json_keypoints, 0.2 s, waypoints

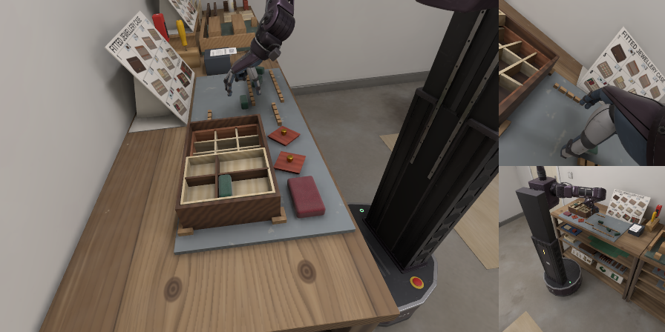R 452 -251 967, 3 -2 -100, 93 -35 3, 73, tips 12 -4 105, 20 82 106, 5 82 105, -9 34 55, -18 33 50. Base. Camera 600 443 1319, -15 -72 -68, -96 27 -7
{"arm": {"points": [448.3, -248.4, 1087.2, 408.1, -234.2, 965.8, 495.0, -267.2, 968.8], "thumb": [12.3, -3.8, 104.7], "index": [20.0, 81.8, 105.6], "middle": [5.3, 82.0, 105.4], "ring": [-8.8, 34.3, 55.1], "little": [-18.4, 32.9, 49.6]}, "base": [0.0, 0.0, 0.000]}

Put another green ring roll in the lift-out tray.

{"arm": {"points": [421.1, -312.7, 1084.9, 382.0, -294.8, 963.5, 466.2, -335.6, 966.5], "thumb": [12.4, -4.2, 105.1], "index": [20.0, 82.0, 105.6], "middle": [5.3, 82.2, 105.4], "ring": [-8.9, 34.4, 55.3], "little": [-18.0, 32.9, 48.8]}, "base": [0.0, 0.2, 0.000]}
